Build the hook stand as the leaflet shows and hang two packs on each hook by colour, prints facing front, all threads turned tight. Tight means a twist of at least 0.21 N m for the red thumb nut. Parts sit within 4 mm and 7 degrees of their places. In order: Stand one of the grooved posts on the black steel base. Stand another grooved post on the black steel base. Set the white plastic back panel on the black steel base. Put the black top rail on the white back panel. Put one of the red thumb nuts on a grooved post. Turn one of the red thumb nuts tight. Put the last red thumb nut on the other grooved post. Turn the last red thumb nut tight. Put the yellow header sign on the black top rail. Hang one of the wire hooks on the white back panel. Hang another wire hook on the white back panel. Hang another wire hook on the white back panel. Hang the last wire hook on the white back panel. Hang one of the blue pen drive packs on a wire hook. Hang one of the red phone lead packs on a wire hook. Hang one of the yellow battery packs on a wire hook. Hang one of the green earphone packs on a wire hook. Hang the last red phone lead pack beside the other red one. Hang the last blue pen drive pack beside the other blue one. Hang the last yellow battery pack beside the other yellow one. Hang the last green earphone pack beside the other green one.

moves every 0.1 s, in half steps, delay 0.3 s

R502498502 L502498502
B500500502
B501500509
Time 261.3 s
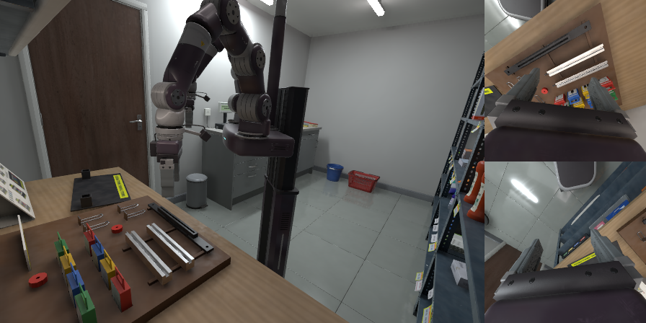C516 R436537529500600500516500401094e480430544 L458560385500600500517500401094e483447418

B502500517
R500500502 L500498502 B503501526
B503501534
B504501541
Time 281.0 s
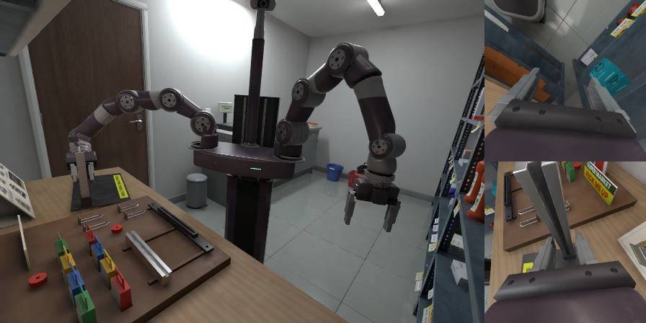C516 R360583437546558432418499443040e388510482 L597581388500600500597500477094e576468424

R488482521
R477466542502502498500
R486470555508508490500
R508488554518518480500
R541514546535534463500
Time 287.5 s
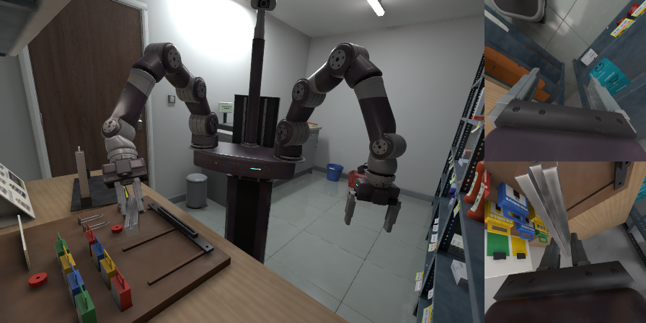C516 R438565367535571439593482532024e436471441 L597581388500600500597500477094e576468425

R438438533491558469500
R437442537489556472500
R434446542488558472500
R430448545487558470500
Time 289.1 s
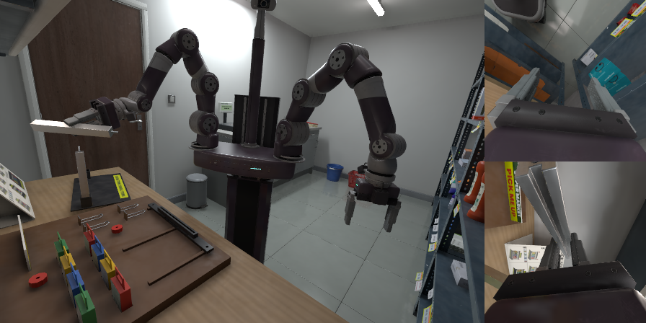C516 R374528411439533428496408461024e443454476 L597581388500600500597500477094e576468424

R420500584468558485500
R423504585466558487500
R423508587466558487500
R428510588467558489500
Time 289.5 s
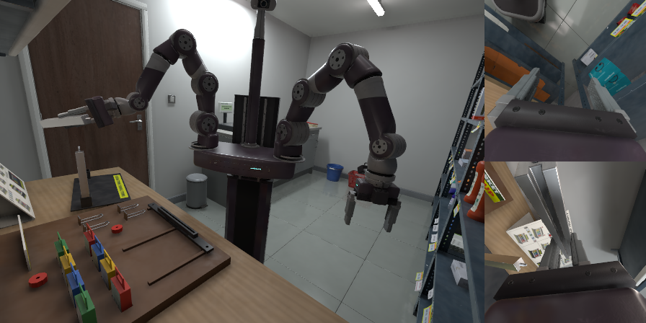C516 R358526426420530448473405486024e441455477 L597581388500600500597500477094e576468424

R433514585466556493500
R435518584464556494500
R437522586464558496500
R445526584465556498500
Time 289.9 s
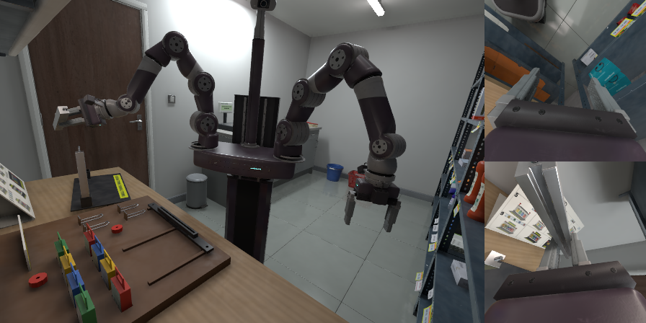C516 R342529444407529478466409524024e434457476 L597581388500600500597500477094e576468424

R451530581464556502500
R453532580462556504500
R458534577462554504500
R463538574462554506500
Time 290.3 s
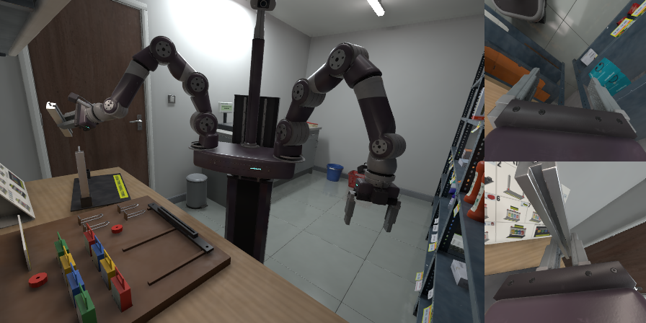C516 R328534462405531510481423561024e424462473 L597581388500600500597500477094e576468424

R469542573463554508500
R474544567463554510500
R482546564464554512500
R487550560462554513500
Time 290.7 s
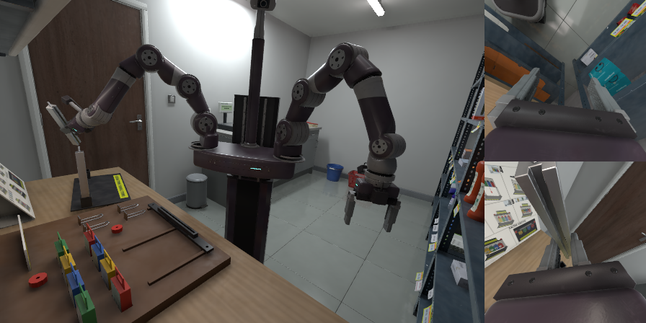C516 R319542479415535539514444582024e413470472 L597581388500600500597500477094e576468424

R490552556462552513500
R495552550462550515500
R502554547465550516500
R505554540467546516500
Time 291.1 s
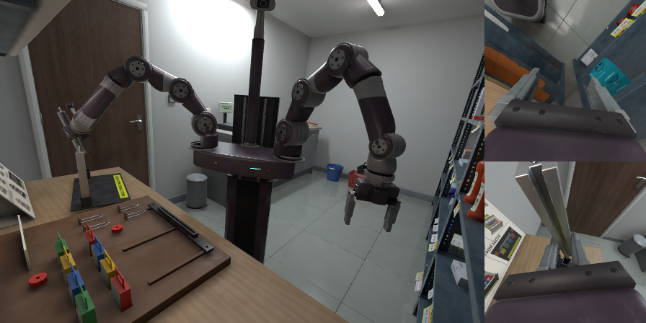C516 R314555494435546561557475579024e400482472 L597581388500600500597500477094e576468424

R504552526478530511500
R503544514489516507500
R503524505
hold
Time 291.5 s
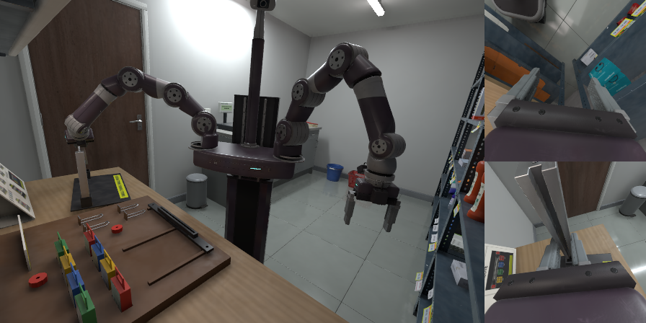C516 R314567503451555567580499560024e393491474 L597581388500600500597500477094e576468424

hold
R502496502
hold
hold
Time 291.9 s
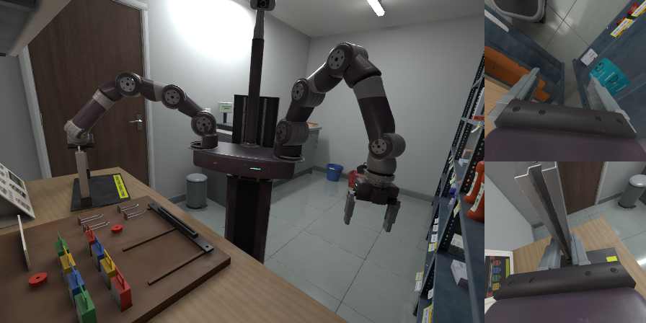C516 R314570503452556568582501557024e392494474 L597581388500600500597500477094e576468424

R502496502
R504496501
hold
hold
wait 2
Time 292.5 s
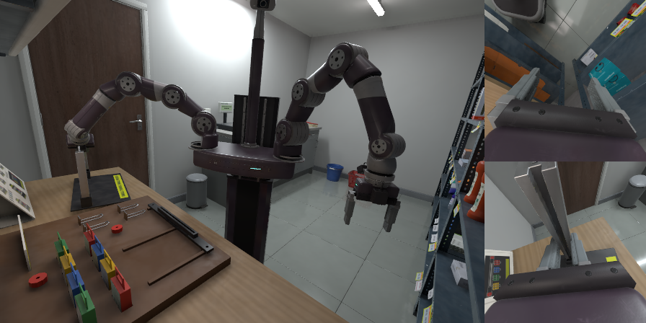C516 R314570503452556568582501557024e392494474 L597581388500600500597500477094e576468424

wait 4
R502498502498500500500
R502502500
R504506499498500500500
R504508499
R502508500
R502508502
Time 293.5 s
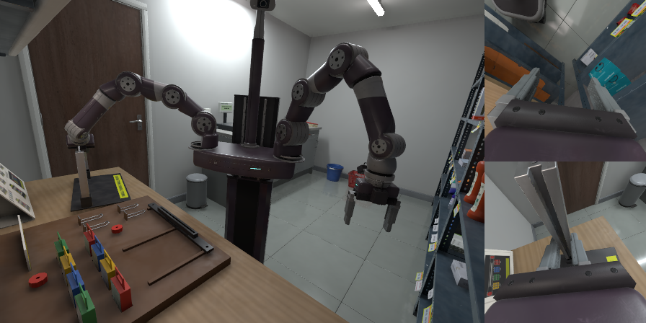C516 R314571503452557567582501557024e392494474 L597581388500600500597500477094e576468424

R502508502
R502508502
R502506502
R502506502
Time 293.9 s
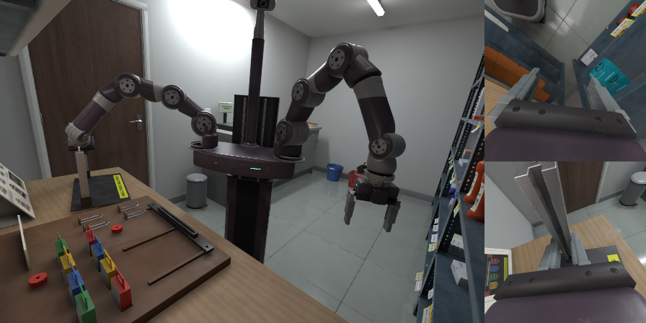C516 R314574503452557567582501557024e392495474 L597581388500600500597500477094e576468424

R502508502
R502508502
R502506502
R502506502
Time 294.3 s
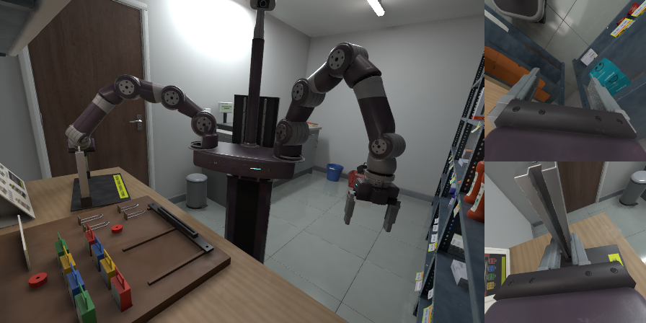C516 R314576503452557567582501557024e391497474 L597581388500600500597500477094e576468424

R502508500
R502508500
R502508502
R502508502
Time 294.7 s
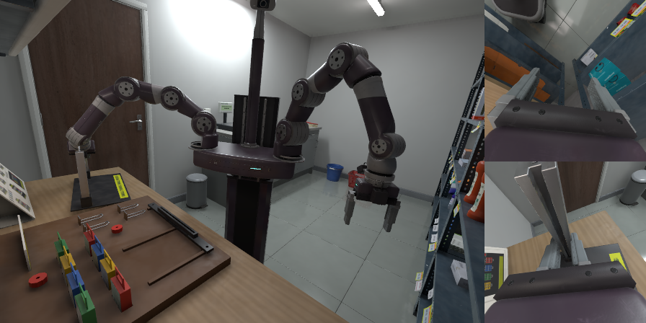C516 R314578503452557567582502557024e390498474 L597581388500600500597500477094e576468424

R502506502
R502506502
R502508502
R502508502
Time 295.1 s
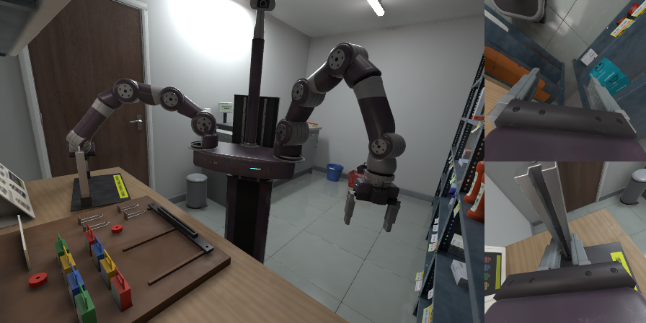C516 R314581503452557567582501557024e390500474 L597581388500600500597500477094e576468424

R502506502
hold
R502498502
hold
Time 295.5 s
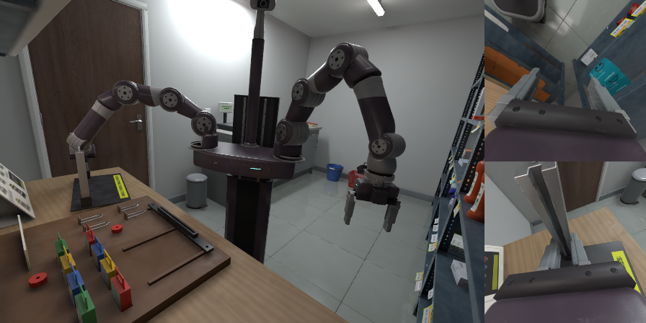C516 R314583503452557567582501557024e389502474 L597581388500600500597500477094e576468424

hold
hold
hold
hold
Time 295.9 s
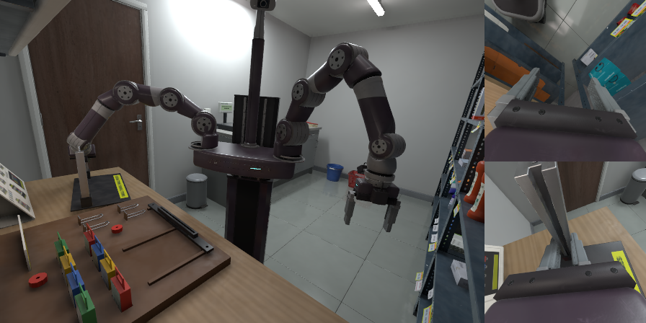C516 R314583503452557567582502557024e389502474 L597581388500600500597500477094e576468424

R500498502500500500516
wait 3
R517478478
R537456455498500500500
R551434443495500503500
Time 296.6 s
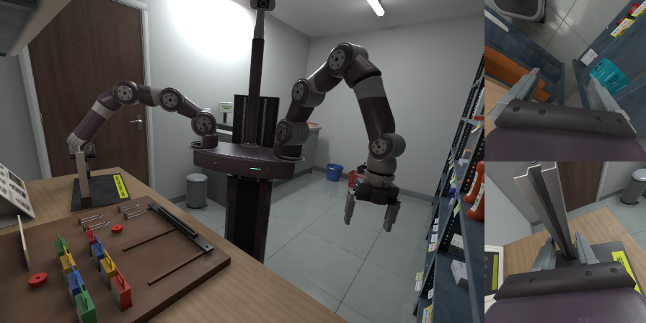C516 R314583503452557567582501557040e389502474 L597581388500600500597500477094e576468424

R558416446493500506500
R560400468492500508500
R558388493490502508500
R552382511498502500500
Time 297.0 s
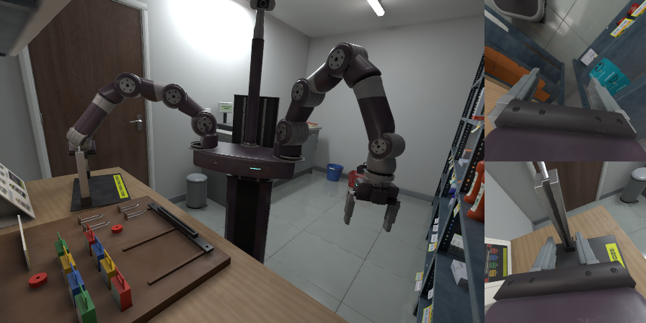C516 R322572493451557565581504558040e398488469 L597581388500600500597500477094e576468424

R545382517506502492500
R535404517510502490500
R525428513508502490500
R514462507505502495500
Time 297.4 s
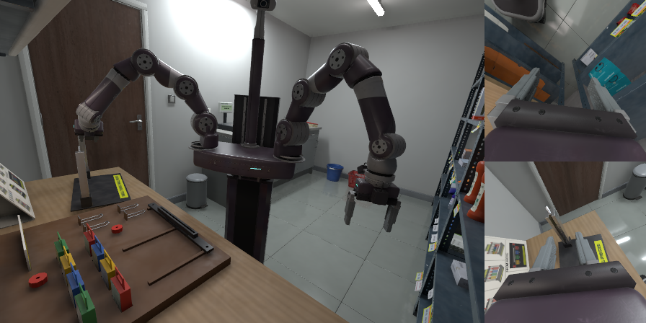C516 R334548492448558563581509558040e414468472 L597581389500600500597500477094e576468424

R505488503
hold
hold
B500500501
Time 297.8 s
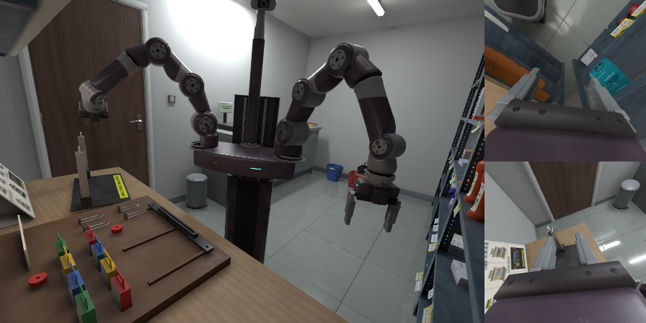C516 R339535494451557566581503558040e419464474 L597581388500600500597500477094e576468424

B502502509
B505505523
B509508538
B512511552
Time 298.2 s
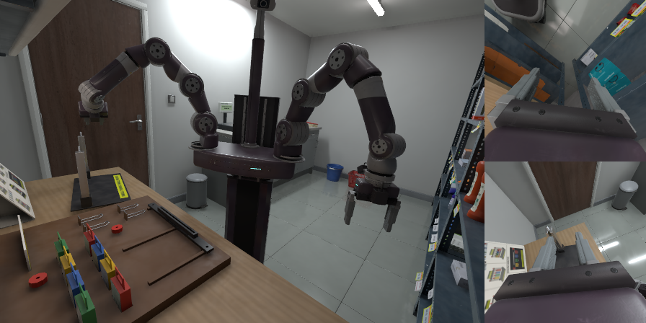C516 R339535493451557566581502558040e420464473 L597581389500600500597500477094e577468425

B513513561
B514514566
B515515568
B514514564
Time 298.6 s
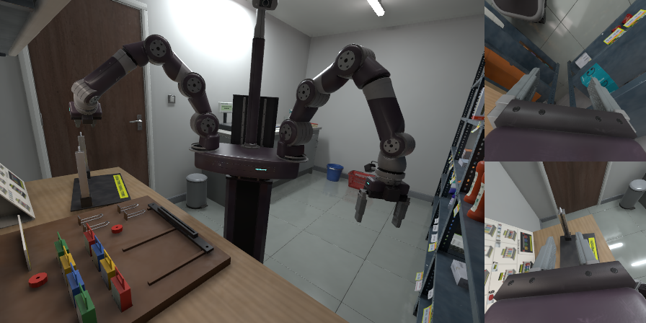C516 R342535471445557561575502566040e424464460 L610581395500600500599500488094e586468428

B512512557
B510510544
B507507531
B503503515
